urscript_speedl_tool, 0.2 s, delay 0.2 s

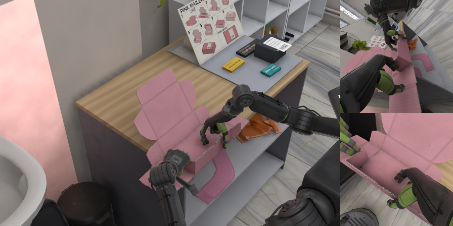R 154 1147 1132, 3 92 -38, -85 23 48, 64, tips 15 6 124, 24 87 125, 6 83 124, -10 40 66, -22 39 60. L 14 1130 984, -8 92 38, -50 29 -81, 51, tips 15 -13 125, 24 -80 125, 6 -79 126, -10 -40 66, -21 -39 60. Base. Camera 1175, -1 66 75, 100 1 0

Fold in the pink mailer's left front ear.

speedl(in_tool([0.000, 0.000, 0.000, 0.00, 0.00, 0.00]), a=5) # right
rq_move(53) # right
set_thumb([0.000, 0.000, 0.000]) # right
set_index([0.000, 0.000, 0.000]) # right
set_middle([0.000, 0.007, -0.001]) # right
set_ring([0.000, 0.000, 0.000]) # right
set_little([0.000, 0.000, 0.000]) # right
speedl(in_tool([0.090, -0.098, 0.004, -0.31, 0.35, -0.28]), a=5) # left
rq_move(116) # left
set_thumb([0.000, 0.000, 0.000]) # left
set_index([0.000, 0.000, 0.000]) # left
set_middle([0.006, 0.007, -0.006]) # left
set_ring([0.000, 0.000, 0.000]) # left
set_little([0.000, 0.000, 0.000]) # left
set_base([0.000, 0.000, 0.00])
